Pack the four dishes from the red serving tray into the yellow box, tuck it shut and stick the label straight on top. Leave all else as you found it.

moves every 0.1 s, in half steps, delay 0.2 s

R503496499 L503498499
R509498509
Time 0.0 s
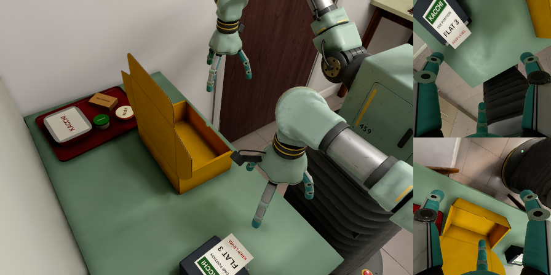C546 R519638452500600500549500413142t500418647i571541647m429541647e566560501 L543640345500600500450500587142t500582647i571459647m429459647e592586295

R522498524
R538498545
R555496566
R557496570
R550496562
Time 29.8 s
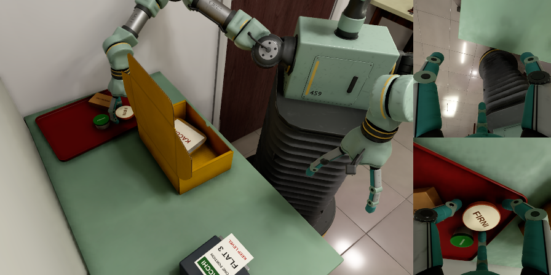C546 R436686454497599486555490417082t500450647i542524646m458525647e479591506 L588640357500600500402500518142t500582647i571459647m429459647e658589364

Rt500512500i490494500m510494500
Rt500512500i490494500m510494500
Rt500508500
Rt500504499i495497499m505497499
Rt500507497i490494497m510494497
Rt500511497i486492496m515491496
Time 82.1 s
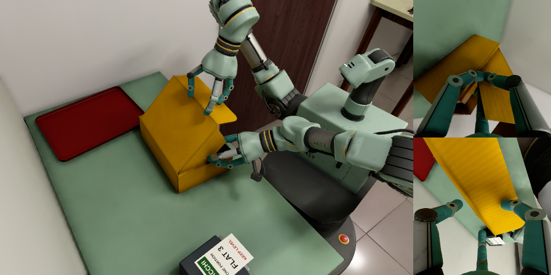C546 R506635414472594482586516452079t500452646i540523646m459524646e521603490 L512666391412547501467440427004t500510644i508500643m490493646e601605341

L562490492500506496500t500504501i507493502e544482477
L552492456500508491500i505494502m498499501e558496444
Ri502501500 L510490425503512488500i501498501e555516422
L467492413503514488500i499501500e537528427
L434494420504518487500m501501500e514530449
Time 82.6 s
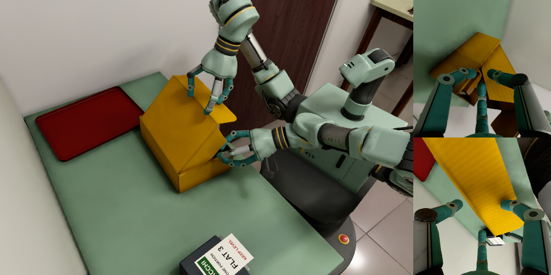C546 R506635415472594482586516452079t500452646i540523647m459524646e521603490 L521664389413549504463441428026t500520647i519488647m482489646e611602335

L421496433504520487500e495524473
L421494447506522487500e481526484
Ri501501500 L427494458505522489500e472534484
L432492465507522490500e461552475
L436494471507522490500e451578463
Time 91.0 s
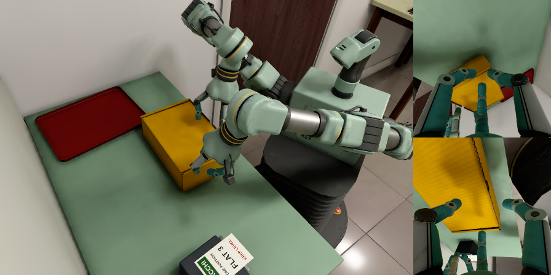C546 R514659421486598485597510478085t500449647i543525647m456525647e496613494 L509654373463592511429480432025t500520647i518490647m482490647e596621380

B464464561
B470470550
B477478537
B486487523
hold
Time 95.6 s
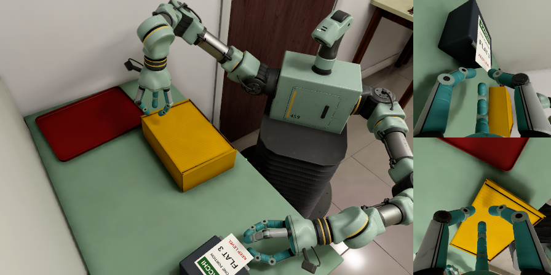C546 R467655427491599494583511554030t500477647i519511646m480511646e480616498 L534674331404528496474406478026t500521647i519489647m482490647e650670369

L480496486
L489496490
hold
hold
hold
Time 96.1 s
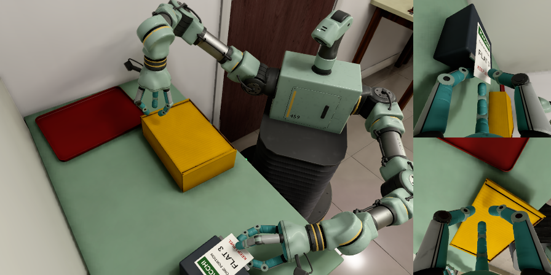C546 R467655427491599494583511554030t500477647i519511646m480511646e481616498 L530674328404528496473406478026t500521647i519489647m482490647e643670370

hold
Lt500495500i495503500m505503500
hold
Lt500495500i495503500m506503500
Lt500495500i495503499m506504499
Lt500495500i495503500m506504499
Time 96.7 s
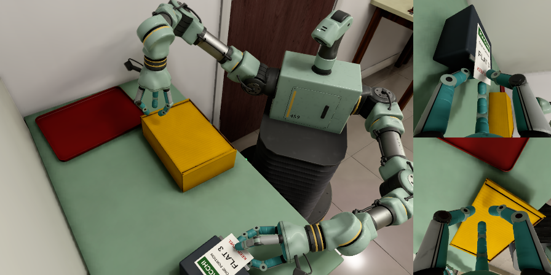C546 R467655427491599494583511554030t500477647i519511646m480511646e481616498 L530674328404528496474406478016t500516647i514492647m487492647e643670370

Lt500495500i495503500m505503500
Lt500495500i496502500m505503500
Lt500500499i495503500m505503500
Lt500501499i495503500
Lt500496499i498501499m504503498
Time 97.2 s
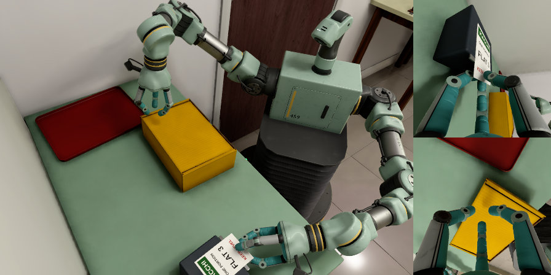C546 R467655427491599494583511554030t500477647i519511646m480511646e481616498 L530674328404528496474406479004t500511647i508496647m493495648e644670370

Lt500491497i493503495m508505494
Lt500487494i488506491m513508490
L502492501t500487493i487507491m515510489
L504482502t500488494m514509490
L504466502
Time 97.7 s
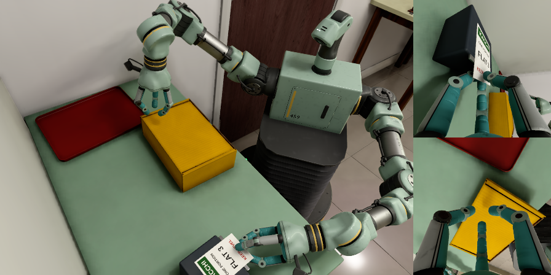C546 R467655427491599494583511554030t500477647i519511646m480511646e481616498 L529674328404528496474406479000t500510646i506498646m495496647e643670370

L504448502
L505428503
L503414504
L498412517
L491418538500502500500
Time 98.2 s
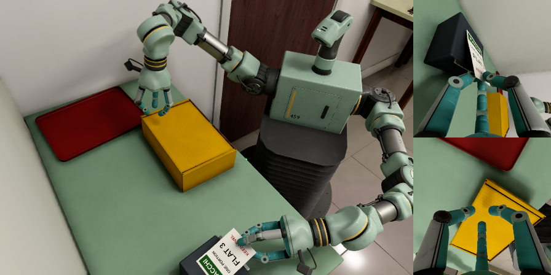C546 R467655427491599494583511554030t500477647i519511646m480511646e481616498 L530663328404528496474406479000t500509646i506498645m495497646e642663370

L483438567
L476462595500504500500
L471484615
L468496622501504498500
L466498626503504499500
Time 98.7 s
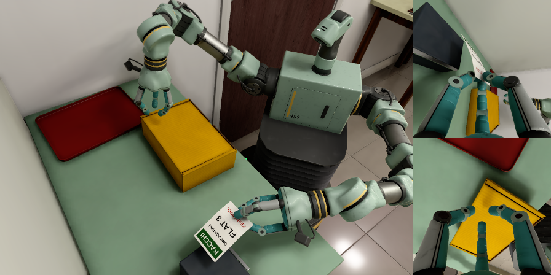C546 R467655427491599494583511554030t500477647i519511646m480511646e481616498 L525652342404528497473406479000t500509646i506498645m495497646e644654371

L468498627503504499500e496464509
L468498627503506499500e485458513
L468500627e478448518
L466500626501504498500
L465500628501504498500
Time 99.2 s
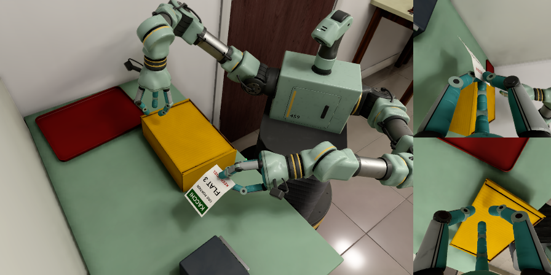C546 R467655427491599494583511554030t500477647i519511646m480511646e481616498 L517652368404529500471407479000t500509646i506498645m495497646e643644373

L468498627501504498500
L468500627503504499500
R504498502 L469500625503504499500
L467498624502504501500
L467498624500504500500
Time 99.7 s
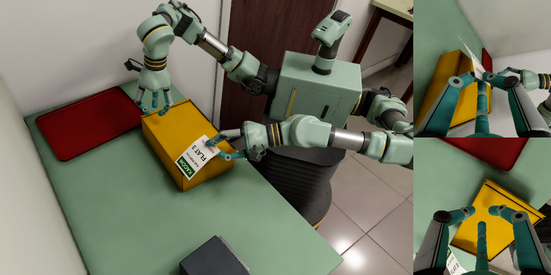C546 R467655427491599494583511554030t500477647i519511646m480511646e481616498 L509652395405530503470407479000t500509646i506498645m495497646e634636378

L467498624500506500500
L470498612e434498530
L476498591
L487496560
L493496532
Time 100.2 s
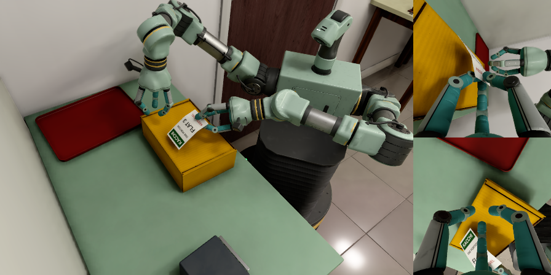C546 R467655427491599494583511554030t500477647i519511646m480511646e481616498 L502653419405531506469407480000t500509646i506498645m495497646e621636384

L500496513
hold
hold
L502514501503498499500
R504496500 L504528502504494495500
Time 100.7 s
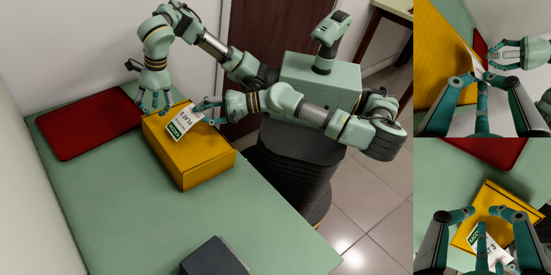C546 R467655427491599494583511554030t500477647i519511646m480511646e481616498 L501652423405531506469407480000t500509646i506498645m495497646e618636385

R516500485 L505540503507494490500
R529504467 L508538506510494485500
R548510446 L510534507512496479500
R561514429 L512528508516498477500e497476512
R563522430 L509524504517498475500e496474513
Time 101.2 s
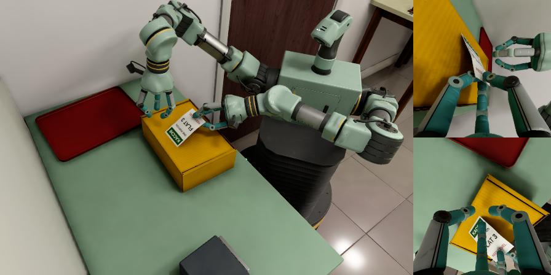C546 R471656422491599495583511554030t500477647i519511646m480511646e481615494 L501660423407538505462411473000t500509646i506498645m495497646e617638385

R555530438 L505518503517500475500
R539542461 L503510504
R522548482 L501504503506500492500
R511544496
R504534502
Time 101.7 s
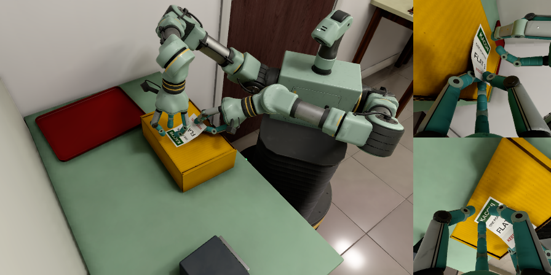C546 R481664411490599495583511554030t500477647i519511646m480511646e481615484 L502665424414550509450421465000t500509646i506498645m495497646e616634387

Re486520498
R501510503m500501501
hold
Ri501501501m499502502
hold
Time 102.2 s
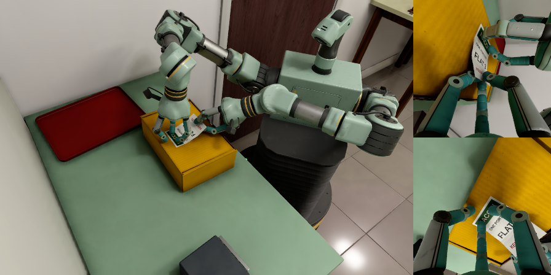C546 R482667411491599494583511554029t500477647i520511646m481510645e479618484 L502665424414550509450421464000t500509646i506498645m495497646e616634387

Ri501502501m499503502
Lt500494498i494503497m507504496
Rm498503502 Lt500501500i500501500m501500500
Rm498504503 Lt500502500i501499500m499499500
Lt500503500i503499500m498499500
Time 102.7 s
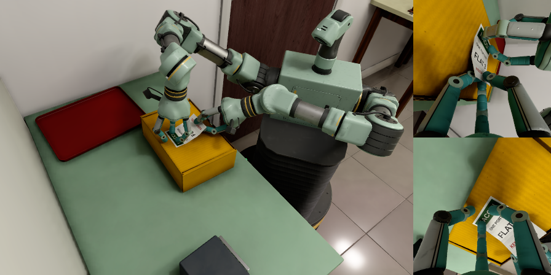C546 R482667411491599494583511554029t500477647i520511646m481510646e479618484 L502665424414550509450421464000t500510647i506498646m494496647e616634387

Ri501502502 Lt500503499i504498499m497498499
Lt500505499i506496500m494497499
Ri501502502m497504502 Lt500503500i507495501m494497500
Li508495502m495498500
Ri502502501m497505502 Li508496502m496499500
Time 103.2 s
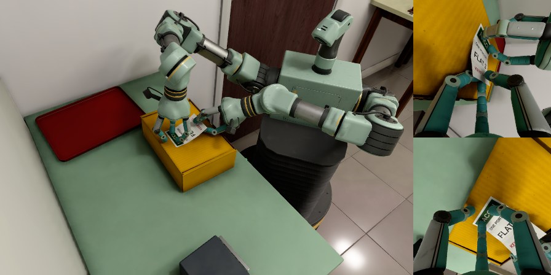C546 R482667411491599494583511554029t500477647i519511646m481511647e479618484 L502665424414550509450421465011t500515646i510494645m489493646e616634387

Li507497502m498500500
L510496503
L523496511i505498502
Ri502502502 L534488521i501499501
L539478525m501500500
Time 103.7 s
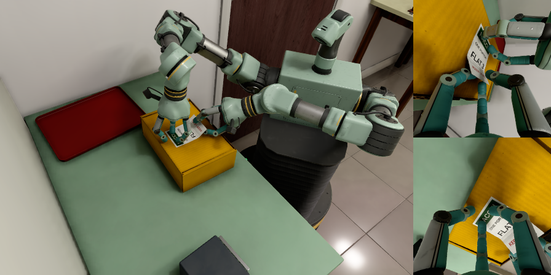C546 R482667411491599494583511554029t500477647i519512646m481511646e479618484 L504664424414550509450421464018t500516647i517491647m485492646e616634387

Ri502502502m496505502 L523472518502502496500i498501500
L491470505507504490500i497501499
Ri503502502 L464482492510506483500
Rm496506502 L450500489513508482500i498501499
L460518492511506486500
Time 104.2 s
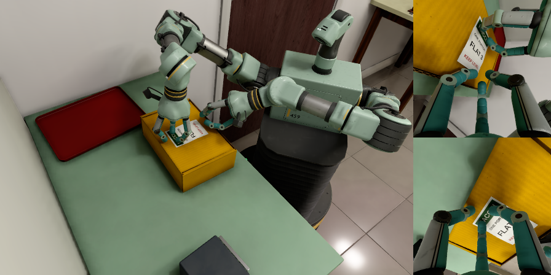C546 R482667411491599494583511554029t500477647i519512646m480511646e479618484 L505660427417554512446424463017t500516647i515491647m486492646e617630388

L476530495507504490500
Ri504501502 L492530498
L499526502
L502518501
Ri505501502 Li502498501
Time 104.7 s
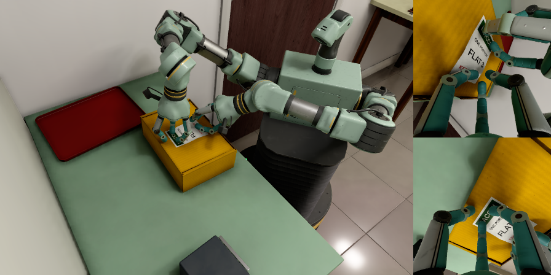C546 R482667411491599494584511554030t500477647i519512646m480511646e479618483 L500665426421559517440430461014t500516647i512494645m486492646e612634390

Li503495502
R499510502 Li505493503
Li506492504
Ri505502502 L499508502502500501500i507491504
Rm495505502 Li507490504
Li508490504
L499506502i508489504
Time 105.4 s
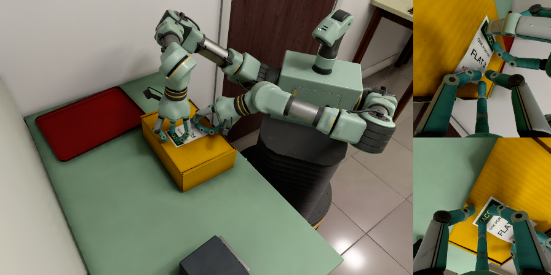C546 R482667411491599494583511554030t500477647i520511646m480512646e479618483 L500666426421559517440430461013t500516647i511497645m486492646e612635389

Ri505502502 L501492503i509488505
R499508502m495505503 L509476504i509487505
R501494503 L536462504i509487504
R507480508 L565452503
R528474520 L589448503i499502499
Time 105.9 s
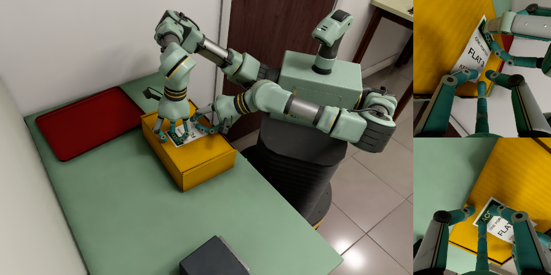C546 R481667411491599494584511554031t500477647i520512647m480513647e479618483 L502663426421559517439431461020t500516647i518486649m486492646e613633389

R551476533i500499500m498501500 L601452502i495507498
R552494534i497499499m503496498 L591460504i494508497
R539514525 L570470503
R521526512i497499499 L541482502e533486496
R508526506m502498499
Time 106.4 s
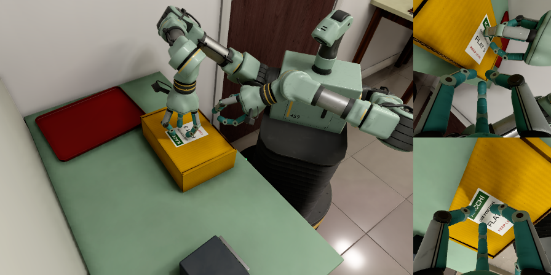C546 R489665416490599494583511554033t500477647i522512647m478513647e480616487 L520654426421558517440430461017t500516647i515491647m486492646e629626385

R504516502
R501510503
hold
hold
Ri500502501
Rm501502501
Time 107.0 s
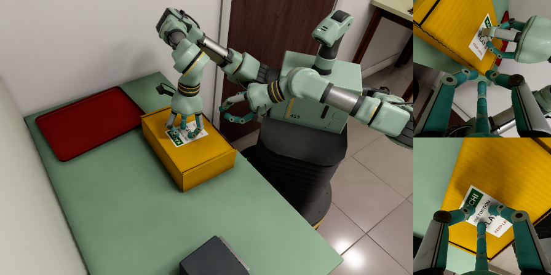C546 R490667416491599494583511554030t500477647i520510646m479510646e479618488 L522653426421559517440430461016t500516647i514491646m486492646e631625385

Ri500503501m502502501
hold
Rm502502501 L500500500
hold
Ri500503501m502503501
hold
Ri500504502
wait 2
R501498503t500491500i509509502m494508502 L506494501t500509500i507496500m493496500
R502484501t500483500i519515501m484513501 L510490498t500517500i514492500m486492500
R504464502t500482500i525517500m478516500 L515486496t500521500i518490500m482490500
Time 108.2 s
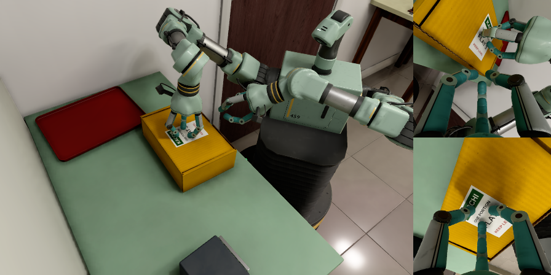C546 R490667416491599494583511554030t500477647i519511646m480511646e479618488 L522654426421559517440430461016t500516647i514491646m486492646e631625385

R505444507i521513499m479512499 L522482495
R507426528i506501499m493502499 L528478493
R503416555i497496500m501497500e518474542 L532474493
R498422588i495494500m504495500 L533470491
R494430615 L535470492
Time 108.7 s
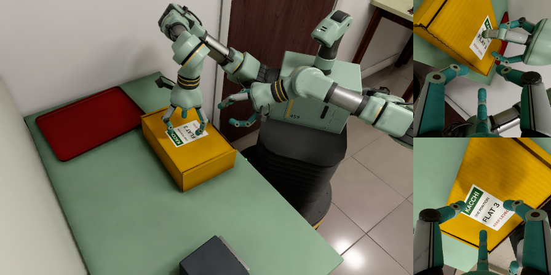C546 R490658419491599494583511554078t500457647i542526647m459526647e483613491 L525651425421559517440431461059t500538647i532481646m468482646e635624384

R491440629 L534470490
R491442633 L534472490
R492448627i499500500 L529474490
R493452616e532502591 L526480492
R495462593e529500569 L520484494
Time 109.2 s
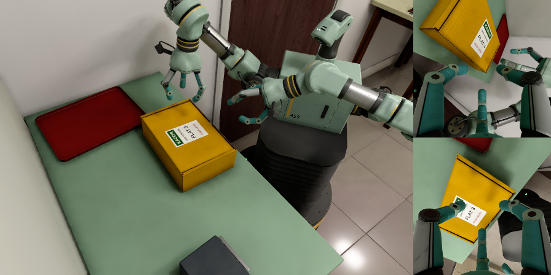C546 R488644443491599494583511554071t500457647i538522647m462522647e486613513 L532645423421559517440430461060t500538647i533481646m467481646e642622383

R496470567 L515488496
R500482538
hold
R502496505
hold
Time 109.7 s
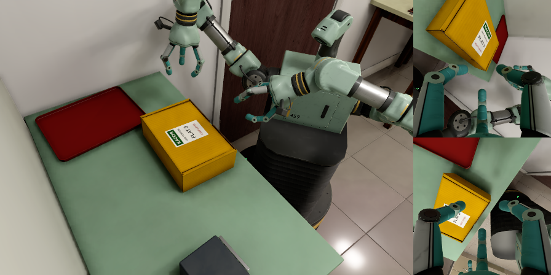C546 R487638459491599494583511554070t500457647i537522647m462522647e491613524 L535642422421559517440430461060t500538647i533481646m467481646e644622383

hold
hold
hold
hold
L504496502
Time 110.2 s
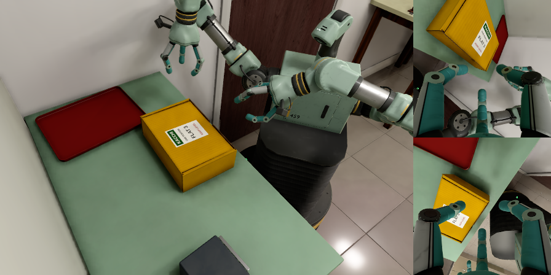C546 R487638459491599494583511554070t500457647i537522647m462522647e491612524 L535642422421559517440431461060t500538647i533481646m467481646e644622383

hold
hold
L504498502
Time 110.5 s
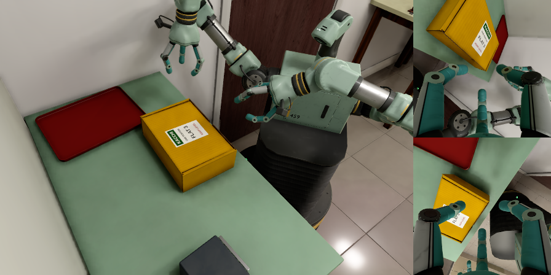C546 R487638459491599494583511554070t500457647i537522647m462522647e491612524 L535642422421559517440431461060t500538647i533481646m467481646e644622383

done
